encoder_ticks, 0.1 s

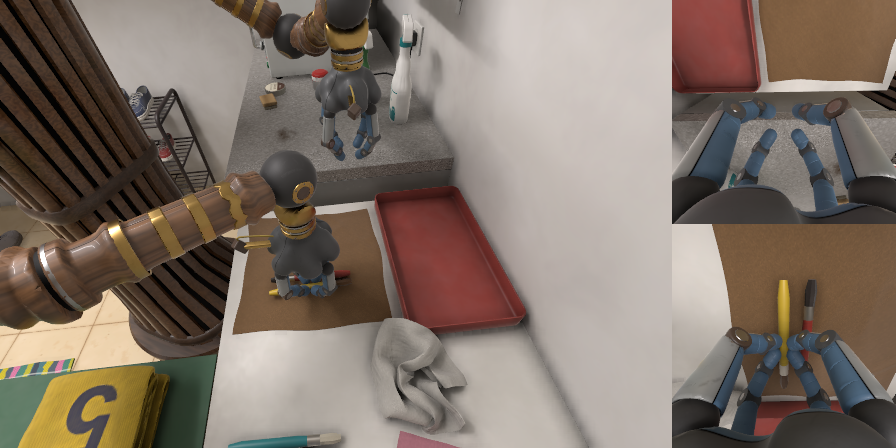R joints 43 58 -98 97 57 -87 -12, 640 -143 857, 0 0 -100, 36 93 0, 14, tips 0 -17 176, 16 3 176, 3 16 176, -16 -3 176. L joints 39 49 -71 108 52 -115 122, 637 138 1010, 0 0 -100, -36 -93 0, 39, tips 0 30 179, 29 0 179, 0 -29 178, -30 0 179. Torso joints 449. Base. Camera 834 -444 1419, -26 62 -74, 94 33 -5
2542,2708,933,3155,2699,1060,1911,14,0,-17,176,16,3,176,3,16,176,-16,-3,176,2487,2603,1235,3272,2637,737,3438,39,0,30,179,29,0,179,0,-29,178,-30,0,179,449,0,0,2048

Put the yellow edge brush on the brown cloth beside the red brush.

2543,2708,933,3154,2699,1061,1910,0,0,-13,174,8,0,171,0,9,172,-9,0,172,2487,2603,1235,3272,2637,737,3438,39,0,29,178,30,0,178,0,-30,179,-30,0,178,449,0,0,2048
